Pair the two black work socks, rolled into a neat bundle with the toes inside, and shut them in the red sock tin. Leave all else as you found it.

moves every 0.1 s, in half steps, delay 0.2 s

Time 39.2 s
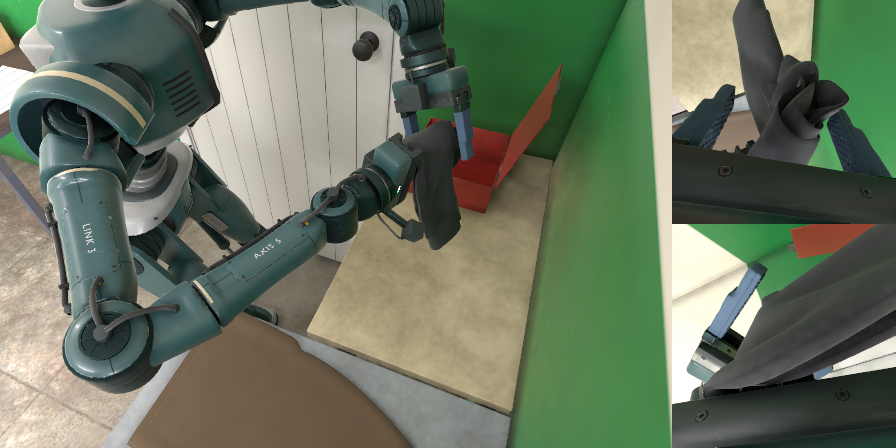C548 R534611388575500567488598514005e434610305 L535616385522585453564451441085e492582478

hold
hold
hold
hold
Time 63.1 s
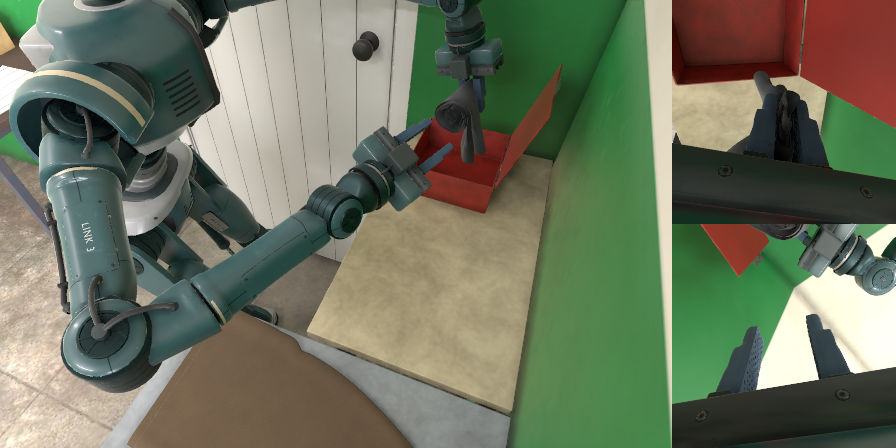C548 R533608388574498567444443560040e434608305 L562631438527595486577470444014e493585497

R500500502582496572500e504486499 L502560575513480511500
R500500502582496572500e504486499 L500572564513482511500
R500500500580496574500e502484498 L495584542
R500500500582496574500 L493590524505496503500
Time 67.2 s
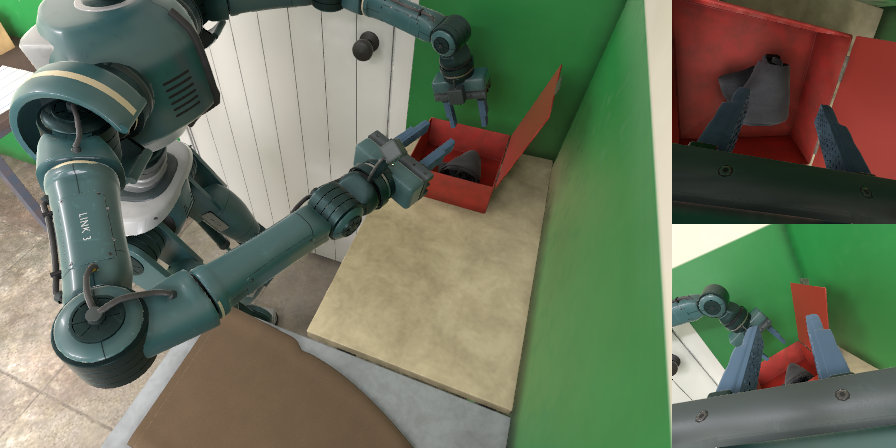C548 R534609389574498567566517427040e436602304 L569653458535594494584467457060e491594507

R572522537492508512500 L500418461497506497500
R574524539492508512500 L501414457497506497500
R576524538493508514500 L503412456497506497500e501456467
R576524538491508514500 L500414455497506497500e500454463
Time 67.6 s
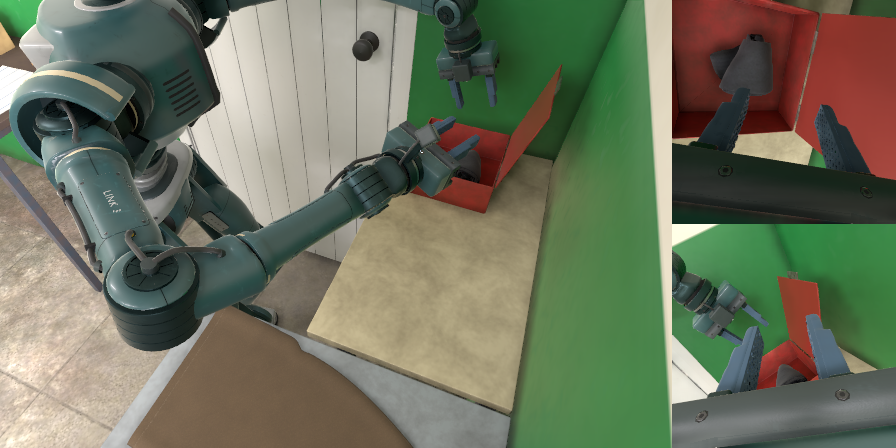C548 R547612396577506564562519424040e450593312 L569636452536593492581464454060e492587505

R576524538491510514500 L501414457499506496500
R577526540493510514500 L500414455499506496500
R572524539492508512500 L501416457497506497500
R560522532493508514500 L500430463497506495500
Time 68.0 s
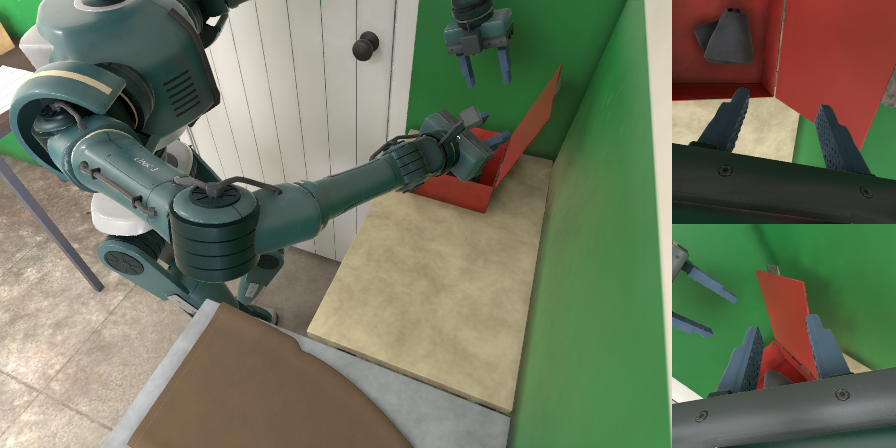C548 R563618405579517559556520419040e465584326 L569618443538592489578461451060e492578497

R544514523492508512500 L501448475497506495500
R523508513495506507500 L501472487
R509504504
hold
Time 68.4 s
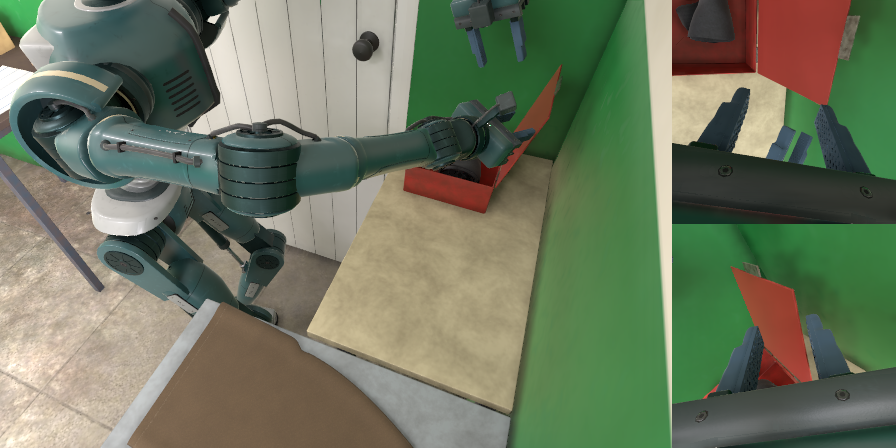C548 R576622411580527553549520415040e474580342 L569603435541590486575458449060e491572490

hold
hold
L500500500
R508502507
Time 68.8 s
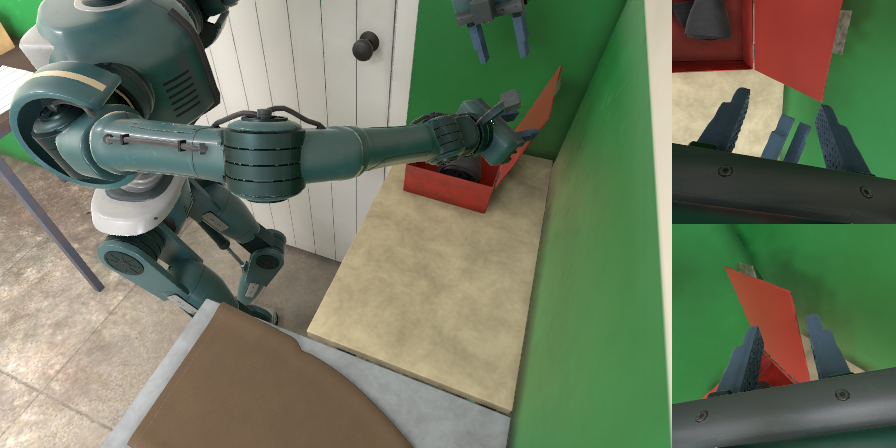C548 R577622412581529552548520415040e475579344 L569602434541590485574458448060e491572489

R527508519
R543516527
R548518530
R543516527
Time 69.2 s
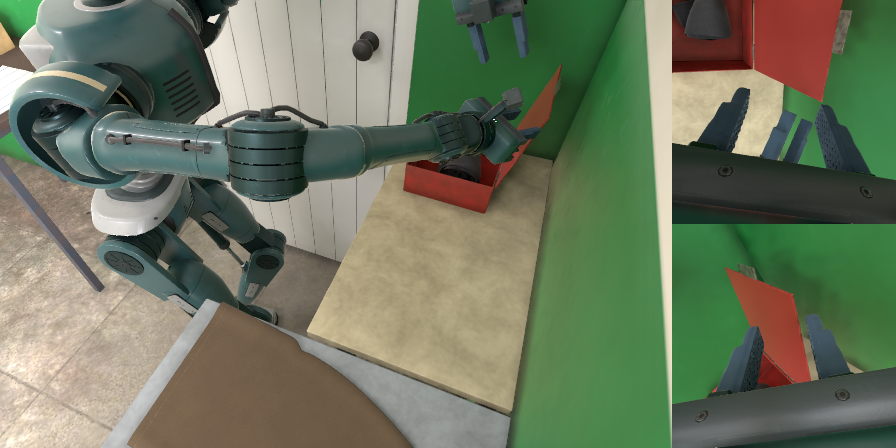C548 R580623414581528552548520415040e476581346 L569601434541590485574458448060e491572489

R533510521
R514506515496498499485
R487498515488492492500
R465494518481488488500
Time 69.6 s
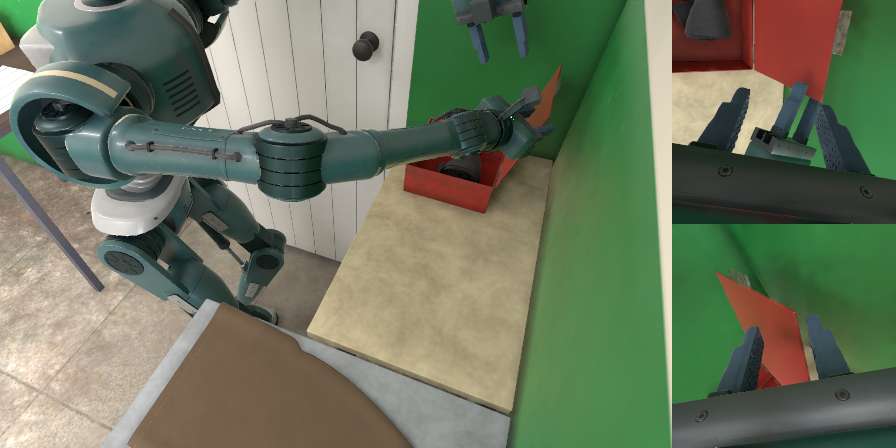C548 R588626419580529552548520415040e480590356 L569602434541590485574458448060e491572489

R457494520478486484500
R456498522478484484500
R457502520478482484500
R457504520476482483500
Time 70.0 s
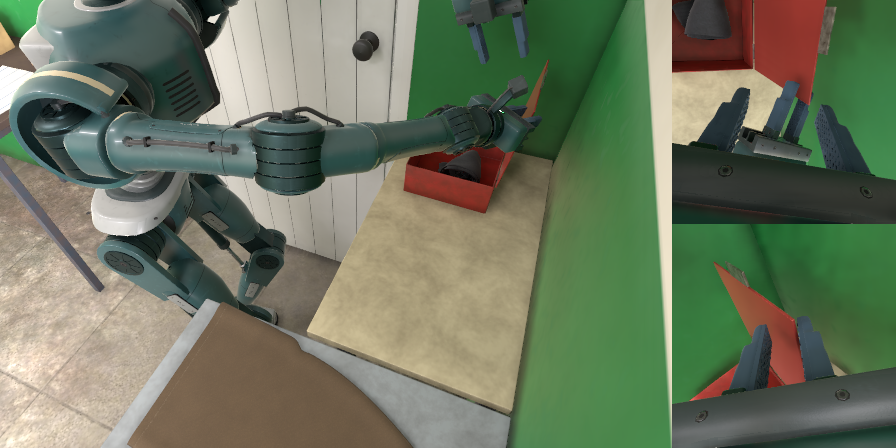C548 R584625422579529554554508416025e480586354 L569602434541590485574458448060e491572489

R458504522475482481500
R458508522475482481500
R459512519477482480500
R461514519477482479500
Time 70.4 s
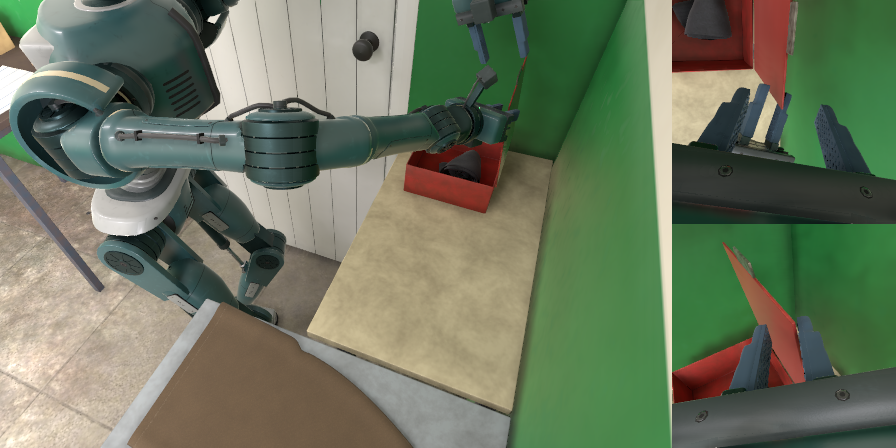C548 R574626427575529560565484426025e478581352 L569602434541590485574458448060e491572489

R459518519475482479500
R460518521475482479500
R462520521476480477500
R465524518476480477500e499504496
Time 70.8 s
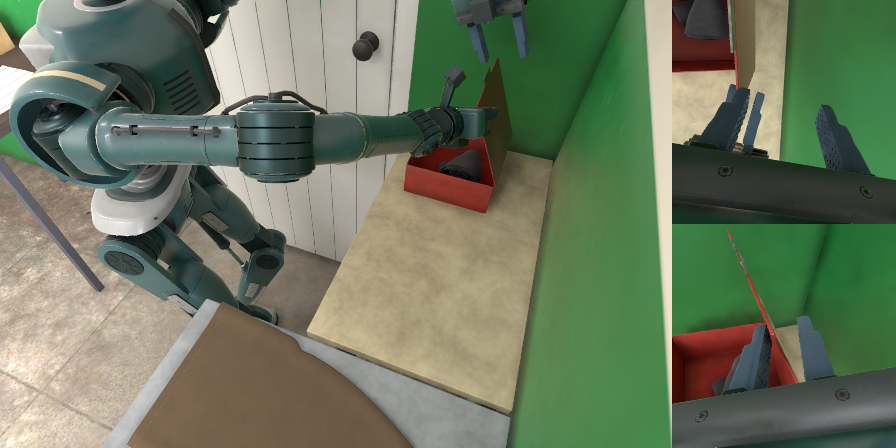C548 R565629431571529564570462440025e477578351 L569602434541590485574458448060e491572489

R466528514476482477500e501512494
R467530516476482477500e500518490
R467532516476482477500e502528489
R471532515478482476500e503528493
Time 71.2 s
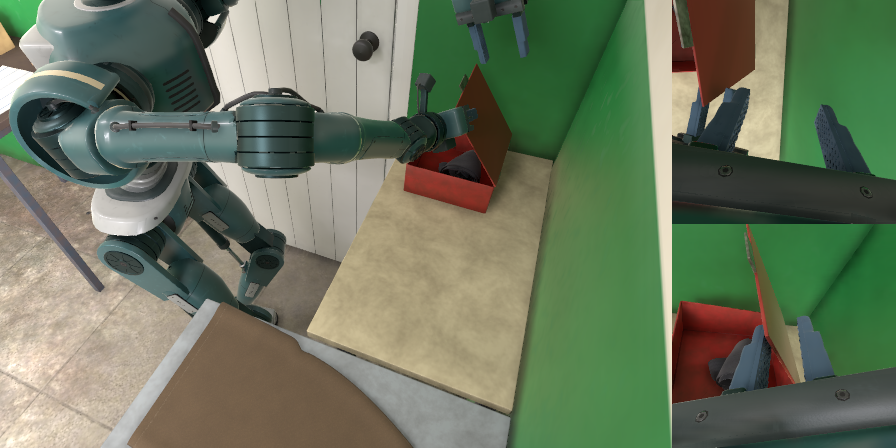C548 R558634435567529569569440458025e477577351 L569602434541590485574458448060e491571489

R472534514478482476500e503526497
R472536514478482474500e503532495
R474538512480482476500e500536490
R477540509480482476500e501538494
